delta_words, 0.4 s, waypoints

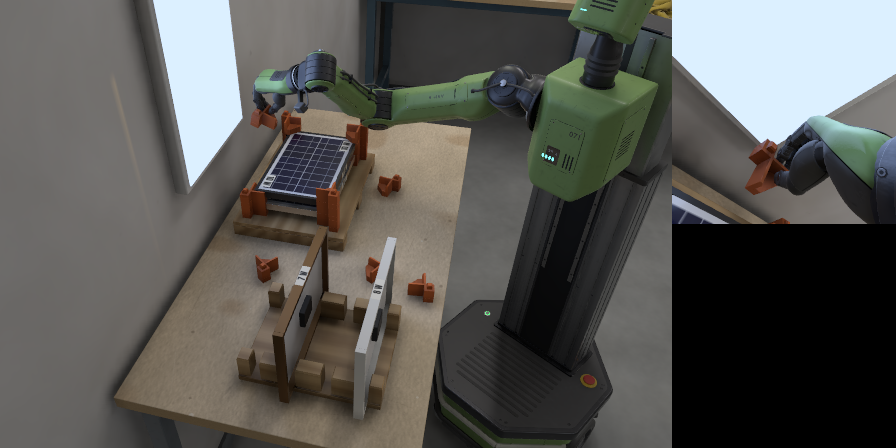R -169 711 1298, -17 88 43, -89 -33 31, 3, tips 15 37 124, 24 55 125, 6 54 125, -10 44 55. Base. Camera 972, 0 64 77, 100 0 0

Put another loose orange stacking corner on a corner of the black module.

R left 19 down 44 near 92 tipnear 11 ccw 7 tipright 9 close 3t501513495i498493497m499493496r500500500 B500500500
